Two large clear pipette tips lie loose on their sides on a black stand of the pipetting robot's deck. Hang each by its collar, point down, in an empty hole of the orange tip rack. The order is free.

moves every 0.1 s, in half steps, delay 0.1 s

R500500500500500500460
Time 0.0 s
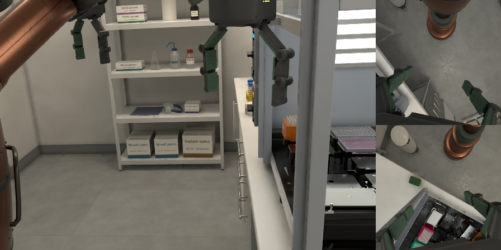C518 R520542402500600500436500577138e445490449 L430540517500600500436500577138e352490550

R495508503500500500460 L497500503
R488522511500500500460 L494500508
R480548528500500500460 L484500516
R474578551500498500460 L474500528
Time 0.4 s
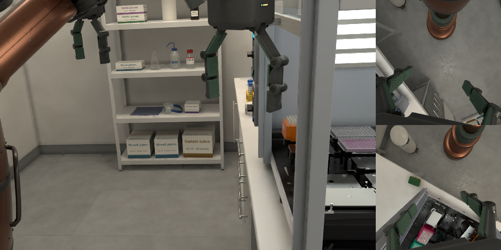C518 R519546403500600500436500577116e444492451 L430540518500600500436500577138e351490551

R475600575498486499460e458554561 L467500537
R482612594500464497460e452556562 L462500546
R496612606496444489460e435560566 L462498546
R510610614492428475460e420566569 L463498545
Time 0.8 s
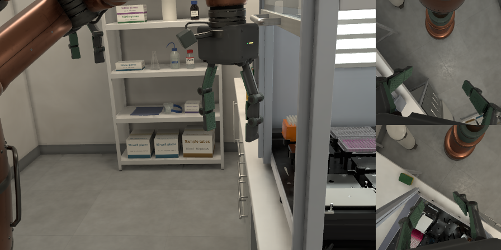C518 R516563418502600499424502565079e436501462 L424540525500600500436500577138e344492554

R522604619487420466462 L468498536
R529598622482418459500 L476500527
R538592624476418457500 L484500516
R546588626472418456500
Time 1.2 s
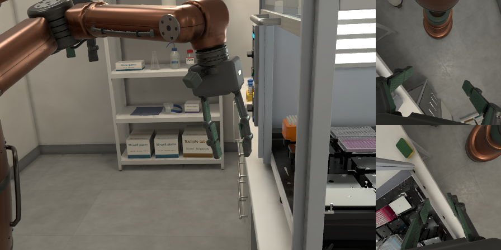C518 R519579436521598496407521529048e425511471 L419540530500600500436500577138e339492556

R554584627466420456500e413594537
R557580629462422455500e429542520
R560574629456424456500e447504508
R563568632452426458500e469496503
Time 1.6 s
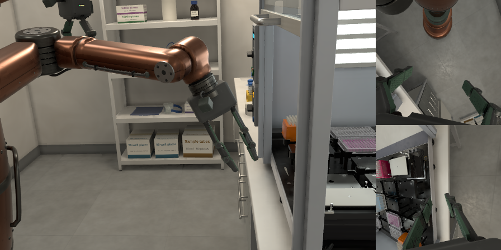C518 R528593457546588493413544479041e410527477 L419540530500600500436500577138e338493556

R565566631446430458500e490510502
R570568632441434459500e512538505
R571560628439440460500e520554504
R566552619441448465500e534568502
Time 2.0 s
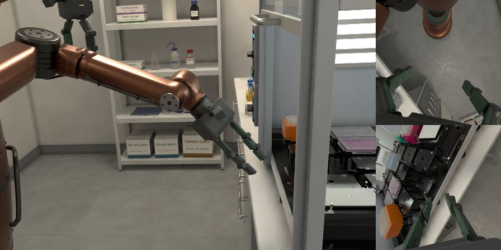C518 R540607481571570489445545429041e409531478 L419540530500600500436500577138e338493556

R562544610444454467500e540578499
R558540599447460470500e548586495
R557538588448464472500e550592489
R554532576449470474500e550600484
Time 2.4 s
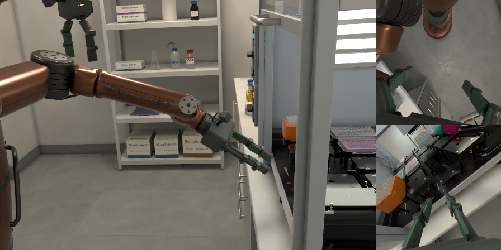C518 R550615498584552488472525407041e416545478 L419540530500600500436500577138e338493556

R546524561451474475500e545602480
R534520546454478478500
R520512529467484483500
R509506515
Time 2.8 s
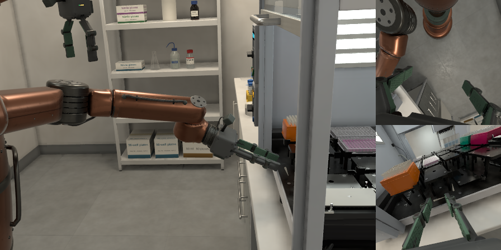C518 R556619507592538488486502401041e423561474 L419540530500600500436500577138e338493556

hold
hold
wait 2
R503504497
R509508495
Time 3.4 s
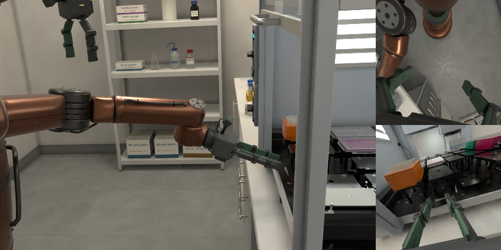C518 R556619508593536489488500401041e423563474 L419540530500600500436500577138e338493556

R515516494
R521522494
R521522497
R521514497
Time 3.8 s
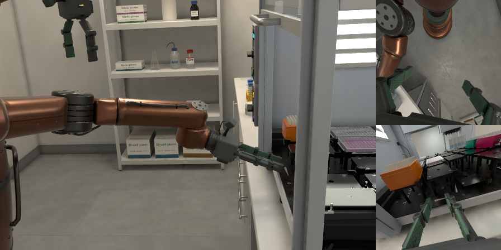C518 R559622507593536488488500401041e427565472 L419540530500600500436500577138e338493556

R521508497
R522504495
R527504496
R524504496
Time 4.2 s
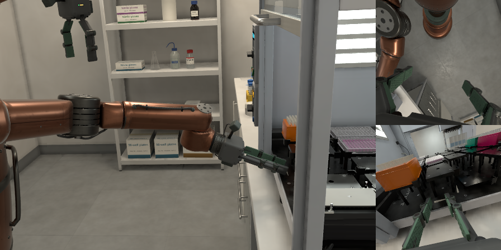C518 R562622507593536489488500401041e430566471 L419540530500600500436500577138e338493556

R519504495500502500500
hold
hold
hold
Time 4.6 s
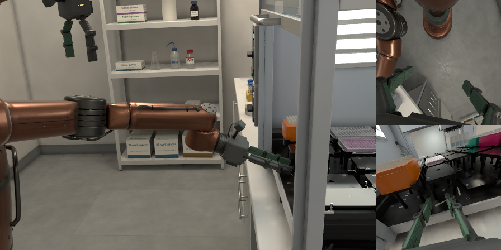C518 R565622506593535488487500401041e434567469 L419540530500600500436500577138e338493556

R501504498
hold
hold
hold
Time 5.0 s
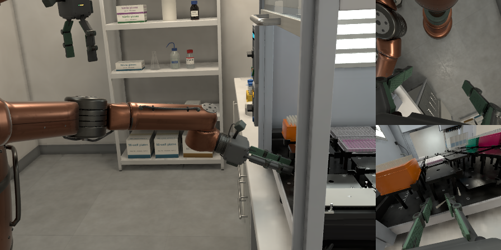C518 R565622506593535488487500401041e434567469 L419540530500600500436500577138e338493556

hold
hold
hold
hold
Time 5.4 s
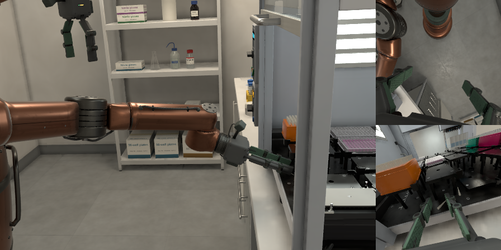C518 R565622506593535488487500401041e434567469 L419540530500600500436500577138e338493556

hold
hold
hold
hold
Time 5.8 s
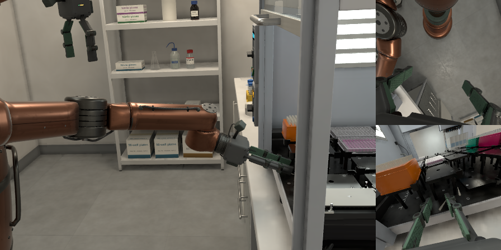C518 R565622506593535488487500401041e434567469 L419540530500600500436500577138e338493556

hold
hold
hold
hold
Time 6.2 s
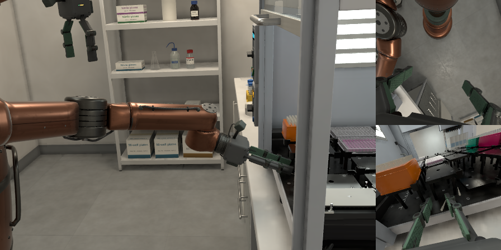C518 R565622506593535488487500401041e434567469 L419540530500600500436500577138e338493556

hold
hold
hold
hold
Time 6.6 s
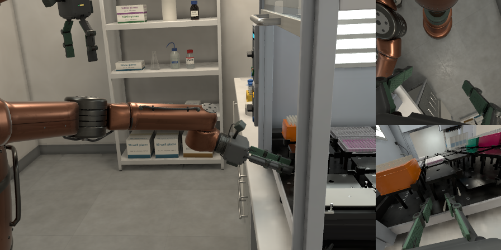C518 R565622506593535488487500401041e434567469 L419540530500600500436500577138e338493556

hold
hold
hold
hold
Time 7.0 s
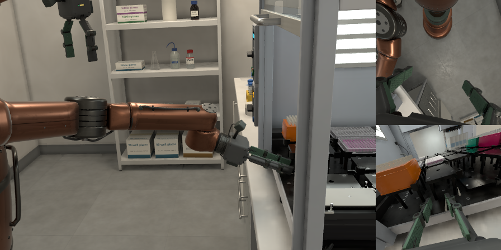C518 R565622506593535488487500401041e434567469 L419540530500600500436500577138e338493556

hold
hold
hold
hold
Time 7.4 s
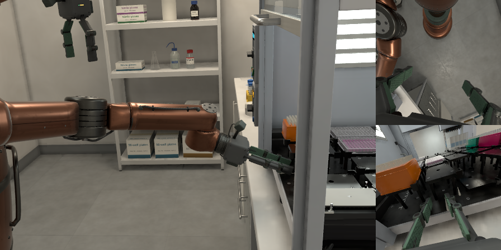C518 R565622506593535488487500401041e434567469 L419540530500600500436500577138e338493556

hold
hold
hold
hold
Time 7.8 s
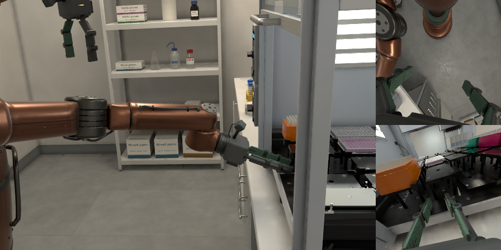C518 R565622506593535488487500401041e434567469 L419540530500600500436500577138e338493556

hold
hold
hold
hold
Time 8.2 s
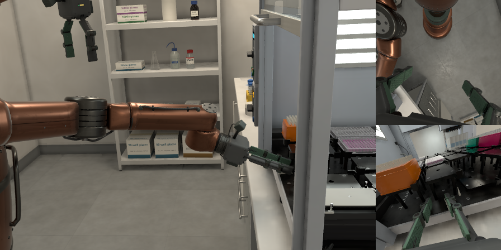C518 R565622506593535488487500401041e434567469 L419540530500600500436500577138e338493556

hold
hold
hold
hold
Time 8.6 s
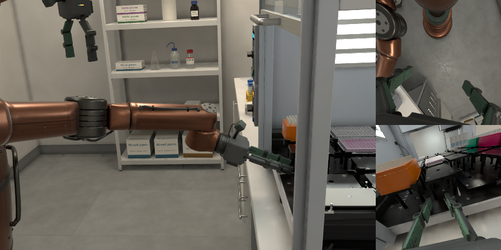C518 R565622506593535488487500401042e434567469 L419540530500600500436500577138e338493556

hold
hold
hold
hold
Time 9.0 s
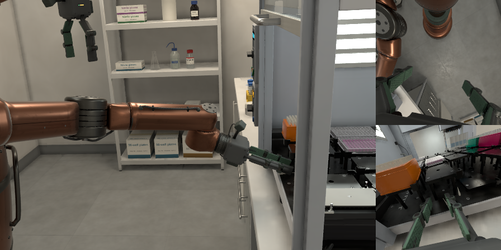C518 R565622506593535488487500401042e434567469 L419540530500600500436500577138e338493556

hold
hold
hold
hold
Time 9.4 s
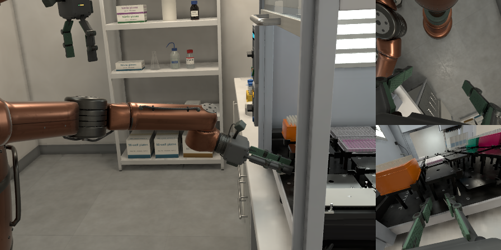C518 R565622506593535488487500401042e434567469 L419540530500600500436500577138e338493556

hold
hold
hold
hold
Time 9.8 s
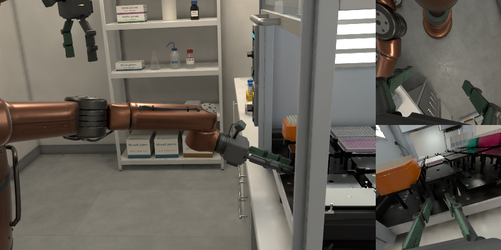C518 R565622506593535488487500401042e434567469 L419540530500600500436500577138e338493556

hold
hold
hold
hold
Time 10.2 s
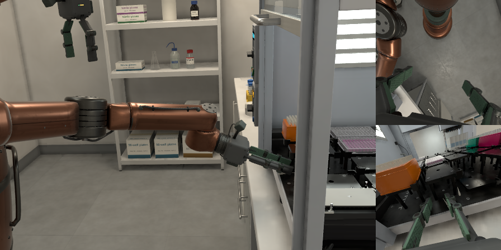C518 R565622506593535488487500401042e434567469 L419540530500600500436500577138e338493556

hold
hold
hold
hold
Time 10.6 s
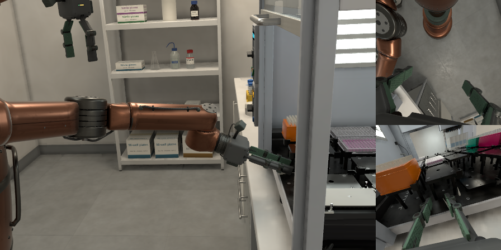C518 R565622506593535488487500401042e434567469 L419540530500600500436500577138e338493556

hold
hold
R501502498
R501498498
R501494498
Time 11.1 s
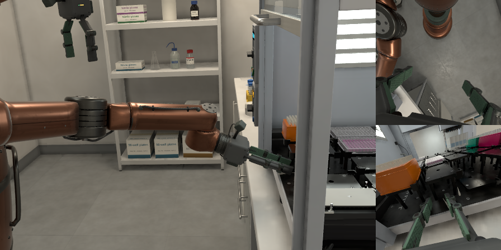C518 R565622506593535488487500401041e434567469 L419540530500600500436500577138e338493556

R500490497500498503490
R498484496500496510482
R492478494499490520500
R487476487499486530500
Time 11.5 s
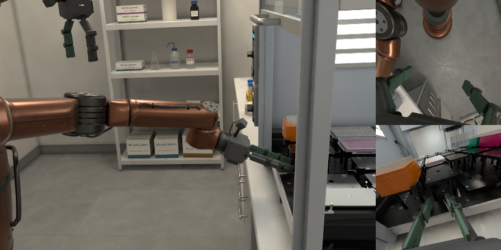C518 R565621506592538489488499401041e433565470 L419540530500600500436500577138e338493556

R480474481499480538500e514340511
R470480486501480540500e523340498
R471486491502482533500e520374491
R475492495501488524500e513420490
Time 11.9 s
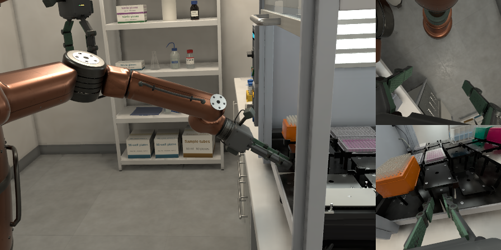C518 R562617503582557499500498400023e435537472 L419540530500600500436500577138e338493556

R482500493498492519500e500466497 L500500500
R486498491497492516500e482500509
R489496488499490514500e474512512
R490490487501490514500e481500508
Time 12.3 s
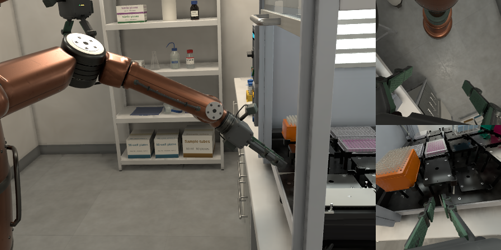C518 R559617502576565502504497400023e434533472 L419540530500600500436500577138e338493556

R492490488503490513500e493490502
R488494490502490517500e501476496
R483498489502486520500e503482497
R485496490502488517500
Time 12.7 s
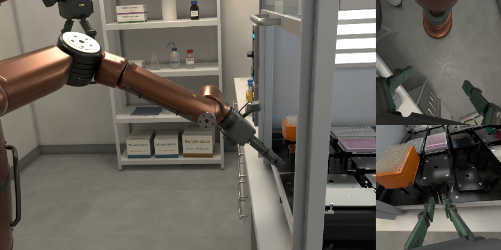C518 R557616500568573507512499401023e432531473 L419540530500600500436500577138e338493556

R491496495
hold
R500500500499500502500
hold
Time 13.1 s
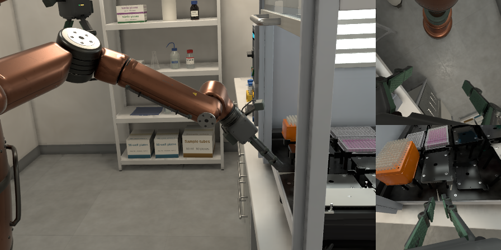C518 R556615499565575510515500401023e432530472 L419540530500600500436500577138e338493556

hold
hold
R500500497
hold
hold
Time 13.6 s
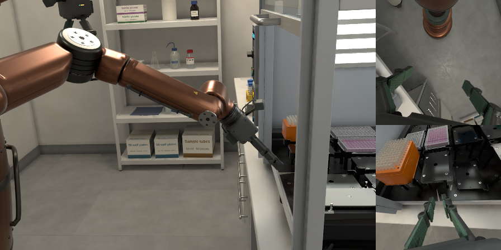C518 R556615499565576510515500401023e433530472 L419540530500600500436500577138e338493556

R507504501500500500492
R513510503e508524499
R522520505500502500500e514544499
R523528506e516558500
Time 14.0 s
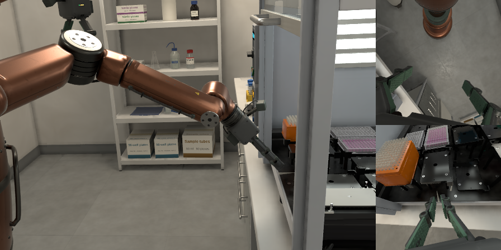C518 R558617499565576509515500401015e434533472 L419540530500600500436500577138e338493556

R521530507500504500500e513554497
R513528503e507544498
R506518502
hold
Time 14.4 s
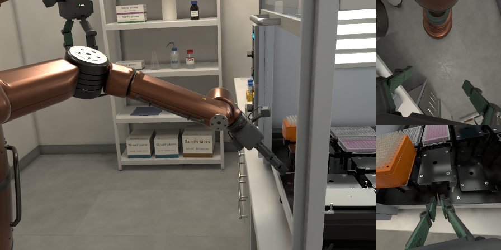C518 R560621500565576508513500401015e436540472 L419540530500600500436500577138e338493556

hold
L500500500
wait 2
R500502500500500500492
hold
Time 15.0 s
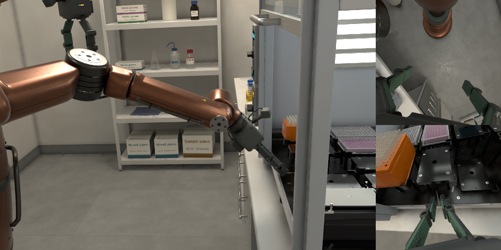C518 R560621500565576508513500401015e436541472 L419540530500600500436500577138e338493556

hold
hold
hold
hold
hold
